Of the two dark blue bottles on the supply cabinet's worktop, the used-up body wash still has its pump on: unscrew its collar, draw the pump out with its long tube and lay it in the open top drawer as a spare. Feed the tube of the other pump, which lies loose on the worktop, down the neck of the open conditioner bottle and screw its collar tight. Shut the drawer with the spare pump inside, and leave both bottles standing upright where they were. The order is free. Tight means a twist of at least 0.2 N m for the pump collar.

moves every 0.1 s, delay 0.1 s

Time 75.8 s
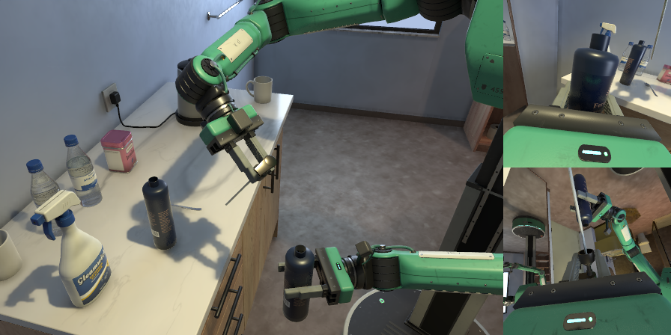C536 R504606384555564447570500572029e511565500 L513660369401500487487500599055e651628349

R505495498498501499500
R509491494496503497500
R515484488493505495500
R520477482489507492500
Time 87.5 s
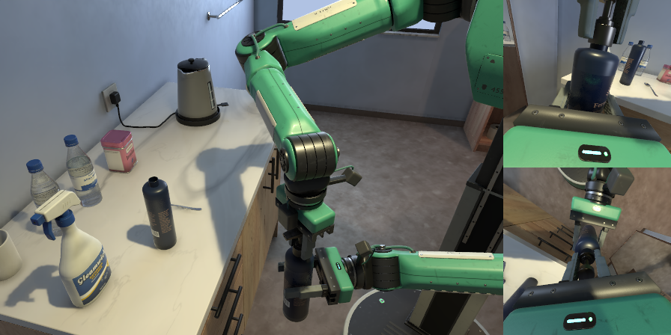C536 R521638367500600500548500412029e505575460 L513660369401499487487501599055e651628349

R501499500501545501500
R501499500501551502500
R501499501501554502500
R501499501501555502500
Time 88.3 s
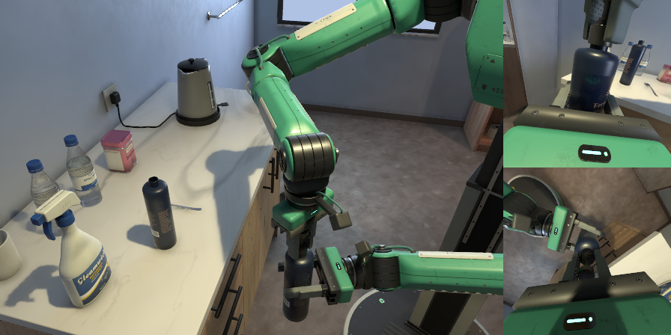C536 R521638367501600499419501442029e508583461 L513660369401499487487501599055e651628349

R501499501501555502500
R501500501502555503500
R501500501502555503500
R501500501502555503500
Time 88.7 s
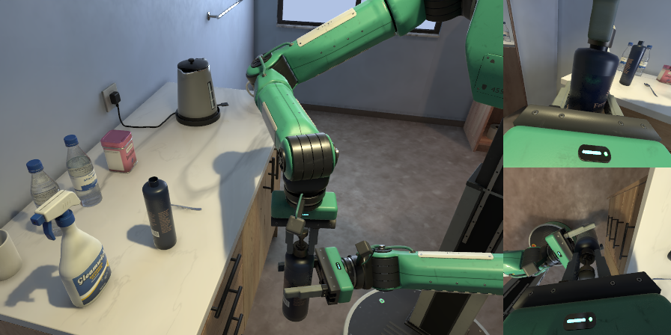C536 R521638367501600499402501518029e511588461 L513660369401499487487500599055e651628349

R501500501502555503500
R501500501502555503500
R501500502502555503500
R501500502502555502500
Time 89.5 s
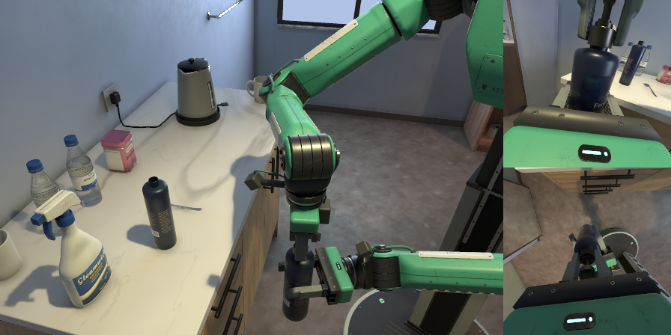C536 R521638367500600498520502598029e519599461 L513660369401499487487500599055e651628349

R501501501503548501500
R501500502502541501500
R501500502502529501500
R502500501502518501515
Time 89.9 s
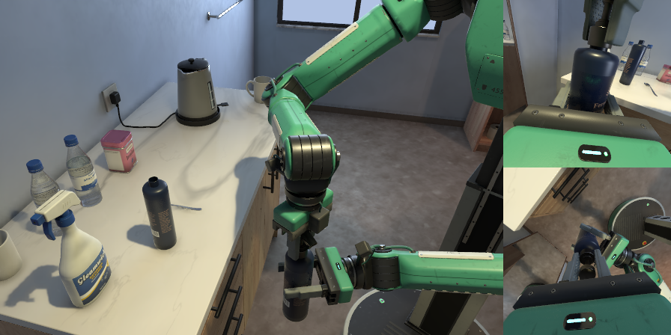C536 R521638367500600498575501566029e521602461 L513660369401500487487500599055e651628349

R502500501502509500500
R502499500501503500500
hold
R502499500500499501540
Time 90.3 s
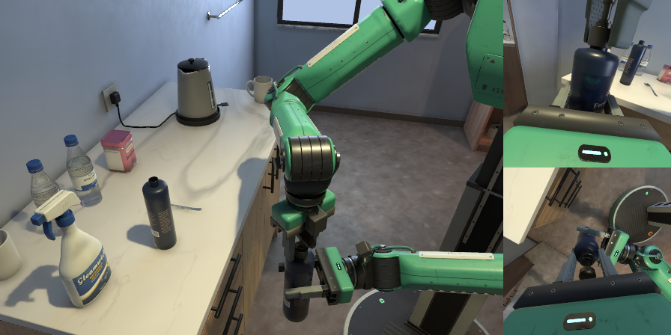C536 R521639367500600500583500556044e522603460 L513660369401500487487500599055e651628349

R502499500500494500540
R502498500500488500521
R501498500500476500500
R501498500500465500500
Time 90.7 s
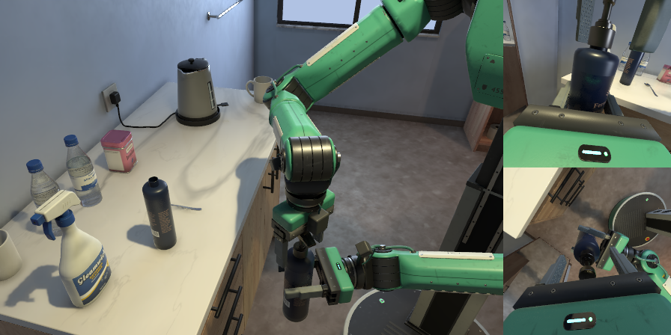C536 R521639367500600500575500566086e521602460 L513660369401500487487500599055e651628349

R501499500499455499500
R502499500499449499500
R502499501499446499500
R502498500499445499500
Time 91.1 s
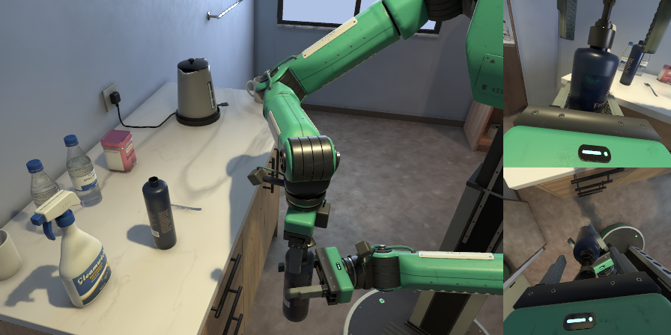C536 R521639368500600500508500600086e516595461 L513660369401500487487500599055e651628349

R502498500499445499500
R502498500499444499500
R502499500499445500500
R502499500499445500500
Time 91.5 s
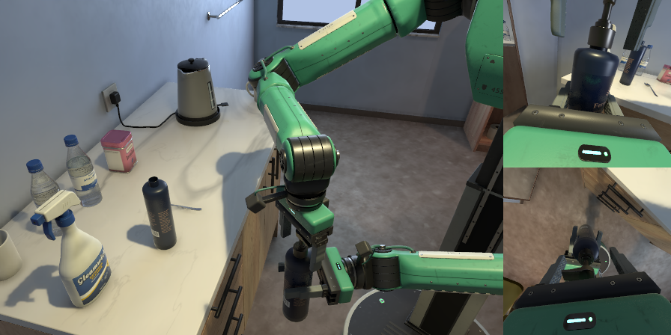C536 R521639368500600500441500581086e512590461 L513660369401500487487500599055e651628349

R502499500500445499500
R501498500500445499500
R501498500499445499500
R502498500499444499500
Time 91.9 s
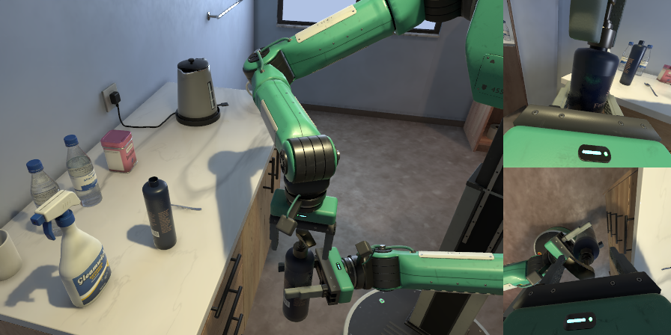C536 R521639368500600500401500515086e509585461 L513660369401500487487500599055e651628349

R502498500499444499500
R502499500499445500500
R502499500499445500500
R502499500500445499500
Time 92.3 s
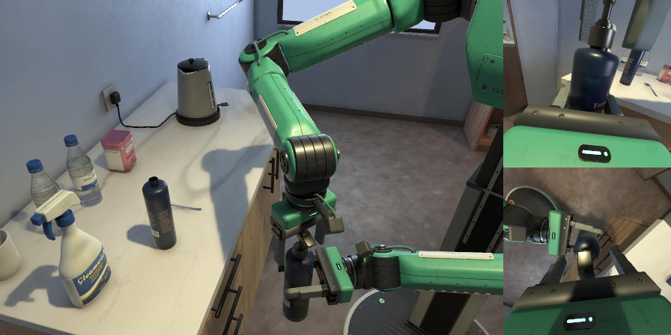C536 R521639368499600500421499439086e507580461 L513660369401500487487500599055e651628349

R502499500500445499500
R501498500499445499500
R502498500499445499500
R502498501500444499500
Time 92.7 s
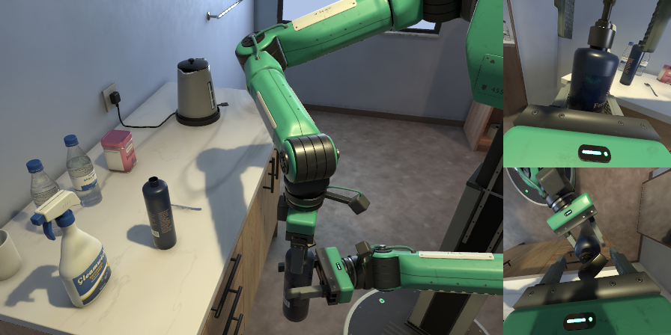C536 R521639367500600500489500401086e505575460 L513660369401500487487500599055e651628349

R502499500500444500500
R502499500499445500500
R502499500499445499500
R501498500500446499500
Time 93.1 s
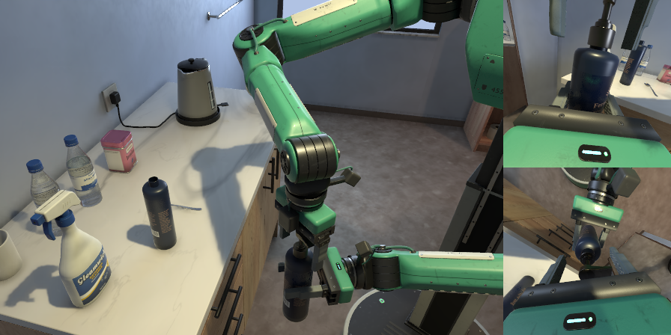C536 R521639368500600500564500423086e503572459 L513660369401500487487500599055e651628349

R501499500500451500500
R502499500499458500500
R502499500500470499500
R502498500500482500460
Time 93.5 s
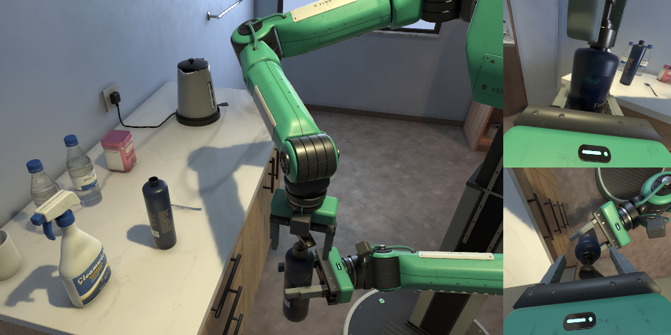C536 R521639368500600500598500479086e502568458 L513660369401500487487500599055e651628349

R502498500500492500460
R502499500500497500460
R502499500500500500461
hold
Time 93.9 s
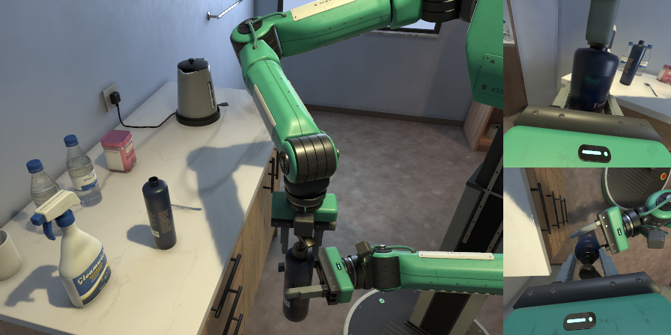C536 R521639367500600500600500491036e502568458 L513660369401500487487500599055e651628349

R502499501500500500500
hold
R502499501500500500495
hold
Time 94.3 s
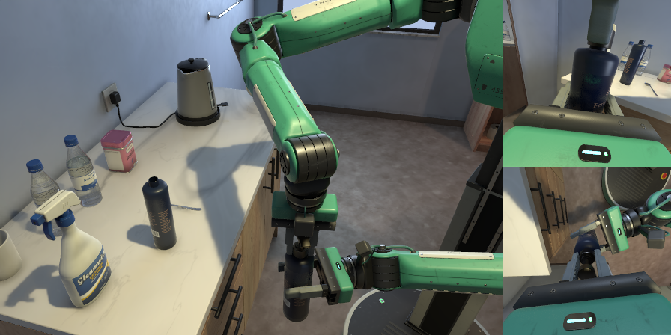C536 R521639367500600500600500491029e502568458 L513660369401500487487501599055e651628349

hold
R502499500500505500500e499497498
R502499500500512500500e500499498
R501499500500523500500
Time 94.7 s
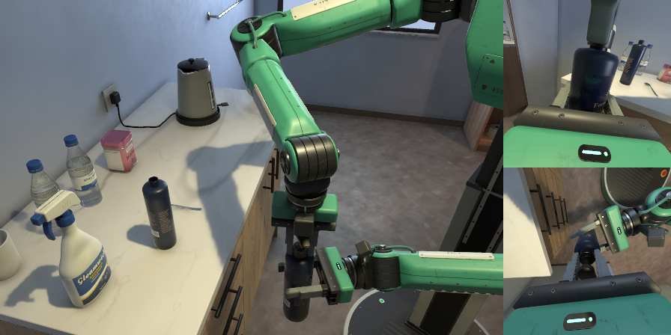C536 R521639367500600500599500486029e502567458 L513660369401500487487501599055e651628349

R501499501500534500500
R501499501501544501500
R502499501501550501500
R502499500501553502500
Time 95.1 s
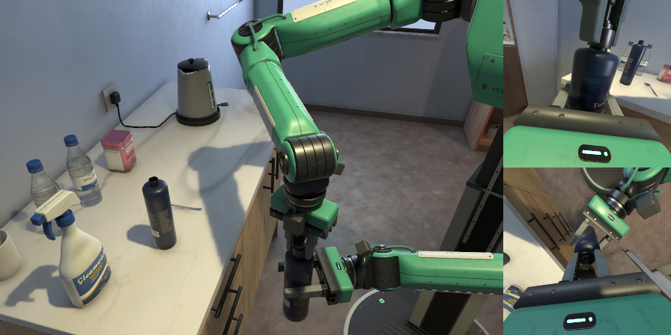C536 R521639367500600500578500438029e503569459 L513660369401499487487501599055e651628349

R501499501501554502500
R501499501501555502500
R501500501501555502500
R501500501501554502500
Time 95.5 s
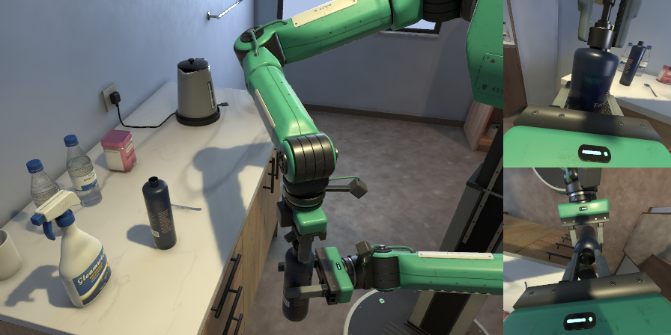C536 R521639367501600499511499401029e504573460 L513660369401499487487500599055e651628349

R501500501502554502500
R501499501502554502500
R501499501502555502500
R501500501502554502500
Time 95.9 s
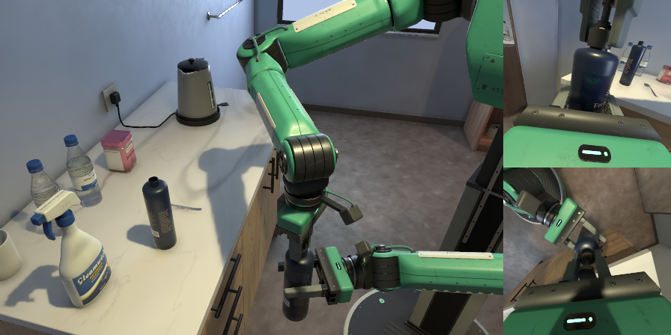C536 R521639367501600499438500422029e506577460 L513660369401499487487500599055e651628349

R501500501502554502500
R501500501502555502500
R501499501501555502500
R501499501501554502500
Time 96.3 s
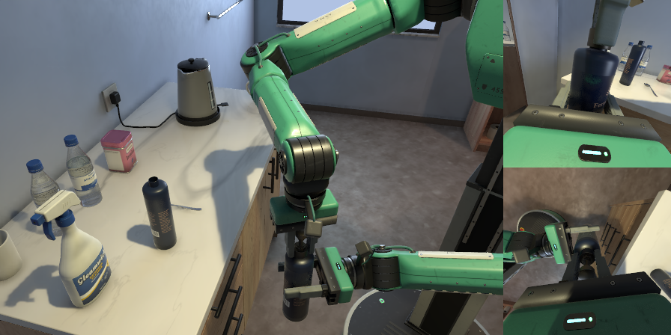C536 R521639367501600499401501489029e508581461 L513660369401499487487500599055e651628349

R501500501502554502500
R501500501502554502500
R501500501502554502500
R501500502502555502500
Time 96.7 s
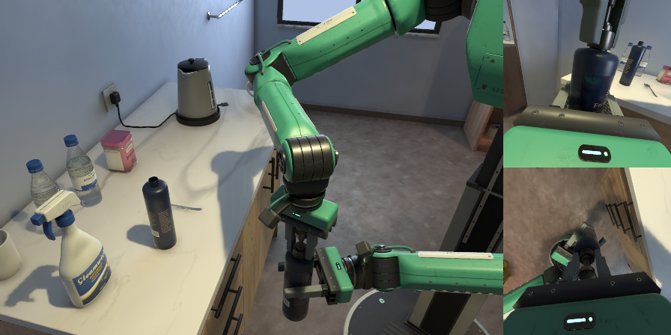C536 R521639367501600499422502562029e510586461 L513660369401499487487500599055e651628349

R501500502503554502500
R501500502503549502500
R501500502503544502500
R501500502503539502500
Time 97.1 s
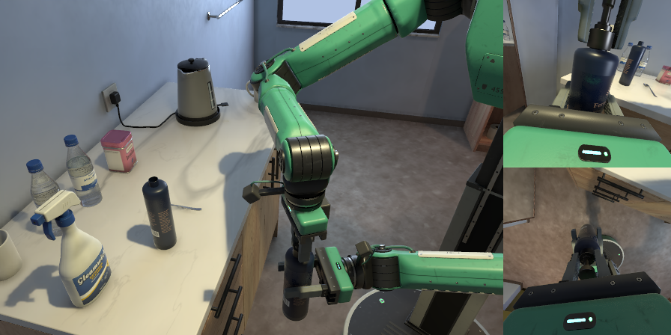C536 R521639367501600498491502600029e514593462 L513660369401499488488499599055e651628349

R501500501503534502500
R501500501502529501500
R501499501502525501500
R500499502502520501500
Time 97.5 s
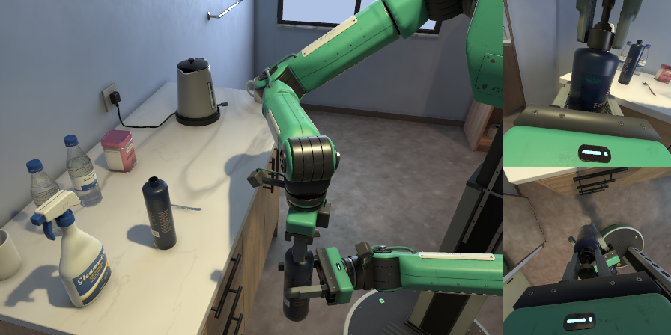C536 R521639367501600499528501596030e516596461 L513660369401500489489500599055e651628348

R501499502501513501500
R501499502501507501500
hold
hold
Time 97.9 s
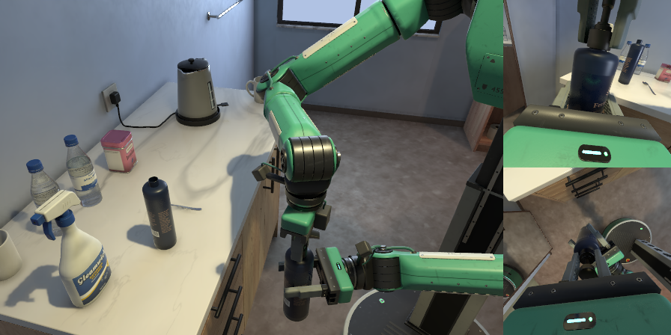C536 R521639367500600499541501591029e517597461 L513660369401500489489501599055e651628348

R502500500501502500500 L502498498501498500540
hold
R502499501
hold
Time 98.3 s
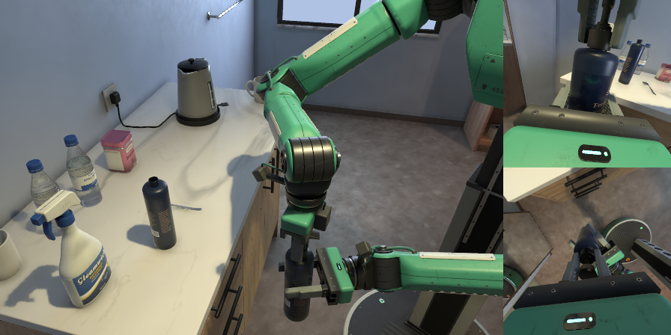C536 R521639367500600499542501591029e517597461 L513660369401500489489501599055e651628349

R501499501 L501498499
hold
hold
L506499500
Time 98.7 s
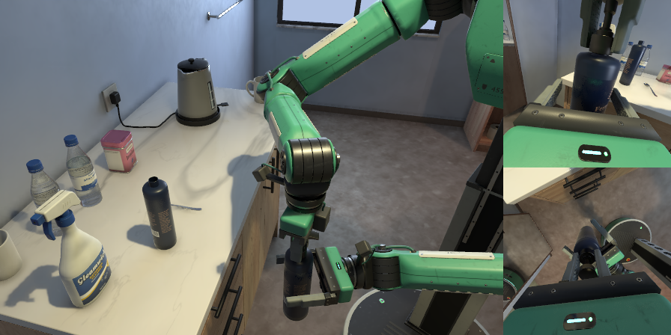C536 R521640368500600500543500590029e517597461 L513660369401500487487500599095e651628349

L512499501
R499496504 L521499503
R496494510 L530498504
R489492520500502500500 L539499505
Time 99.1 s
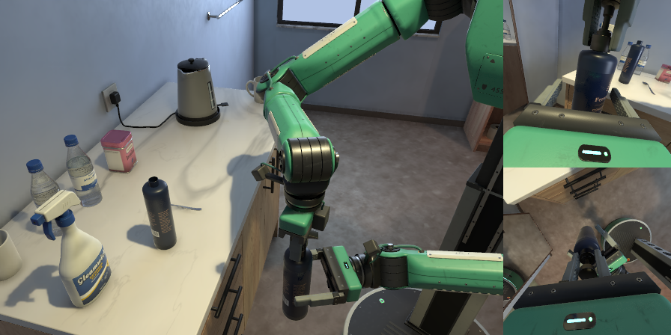C536 R520639369500600500543500590029e517597462 L519660369401500487487500599095e655630349

R484490529500503500500 L544499506
R479489537500503500500 L541499506
R476486541500503500500 L534499505
R473486543500504500500 L524499504
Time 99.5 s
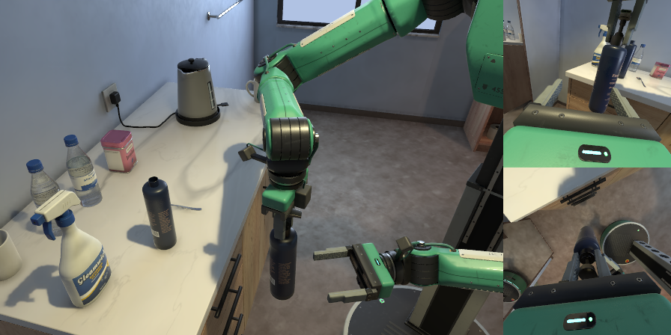C536 R513636381500600499546500589029e515592473 L535660372401500487487500599095e672633348

R473487542500504500500 L515499502
R474487543501504500500 L507499500
R474486542501503501500
R474487542500503501500 L502499500
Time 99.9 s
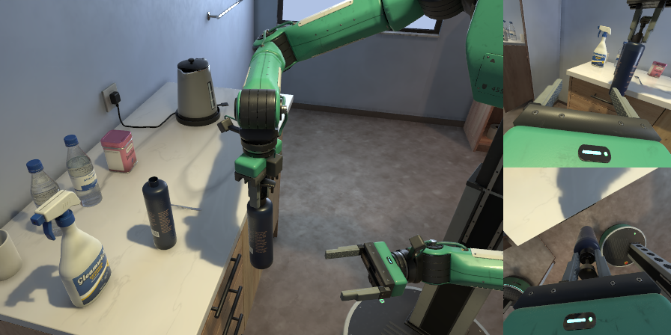C536 R501632399501600500551500586029e515582491 L540660372401500487487500599095e678634347

R475487542500504500500
R475487543500504500500
R474487543501504501500
R474488543501504501500
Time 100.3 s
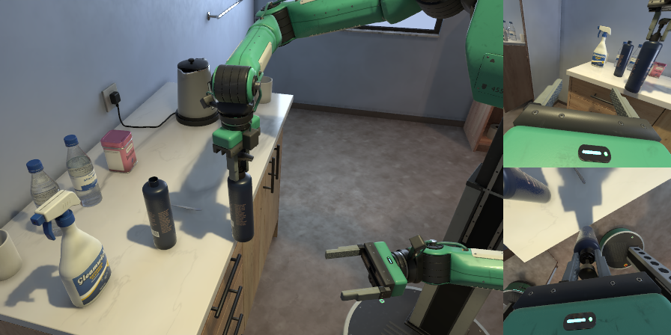C536 R489628417501600499556500583029e516569506 L540660372401500487487500599095e678634347

R474489542500504500500
R474490542500504500500
R473492543500504501500
R473494543501503501500
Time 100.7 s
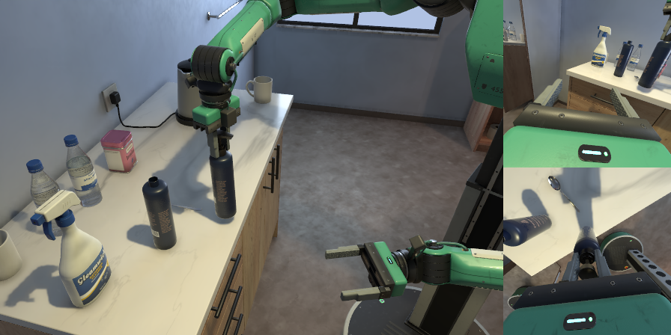C536 R477625435501600499561500580029e519554517 L540660372401500487487500599095e678634347

R472495543501503501500
R473496542500504500500 L502499500
R472497543500505501500
R473498543501504501500
